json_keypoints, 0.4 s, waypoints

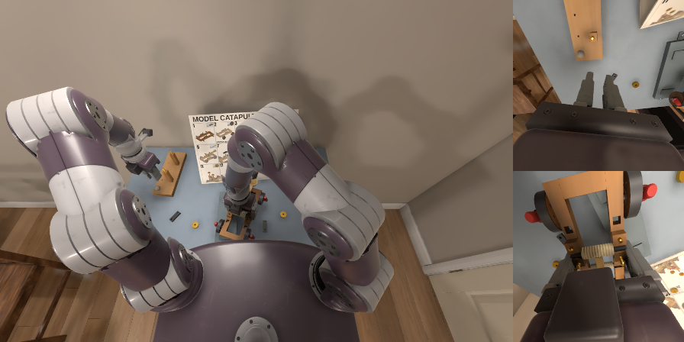R 294 55 91, -1 -1 -100, 33 94 -1, 86. L 398 372 171, 0 -1 -100, -33 -94 1, 21. Base. Head 0 57. Camera 12 2 807, 54 0 -84, 0 -100 0
{"right": {"points": [296.1, 55.9, 210.7, 277.0, 5.1, 91.3, 311.7, 105.2, 90.2]}, "left": {"points": [398.1, 372.7, 291.1, 391.5, 352.7, 171.2, 405.0, 391.1, 170.9]}, "base": [0.0, 0.0, 0.000], "head": [0.000, 1.001]}

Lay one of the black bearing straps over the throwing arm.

{"right": {"points": [296.6, 106.5, 201.8, 293.2, 58.7, 81.8, 297.2, 154.5, 81.8]}, "left": {"points": [397.9, 371.6, 291.3, 391.6, 352.0, 171.3, 405.1, 390.4, 171.2]}, "base": [-0.4, 0.0, 0.000]}
